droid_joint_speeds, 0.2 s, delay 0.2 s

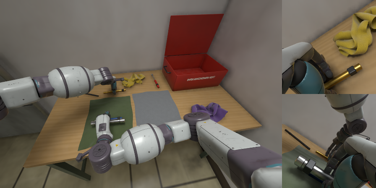R joints 72 19 -93 119 -27 -103 89, 581 113 843, 58 -3 -81, 81 -4 58, 16, tips 22 40 153, 29 76 154, 6 76 154. L joints 106 29 -102 83 46 -56 72, 874 57 825, 0 0 -100, -100 2 0, 32, tips 21 -32 153, 30 -84 154, 6 -84 154. Torso joints 460. Base. Head -12 45. Camera 206 -17 1421, 69 -15 -71, -21 -98 0

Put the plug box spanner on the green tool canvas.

[0.00, 0.00, 0.01, -0.01, 0.01, 0.02, 0.00, 0.99, 0.000, 0.000, 0.000, 0.000, 0.000, 0.000, 0.000, 0.000, 0.000, -0.01, -0.01, 0.00, -0.03, 0.00, 0.02, -0.01, 0.73, 0.000, 0.000, 0.000, 0.000, 0.000, 0.000, 0.000, 0.000, 0.000, 0.000, 0.000, 0.000, 0.00, 0.00, 0.00]
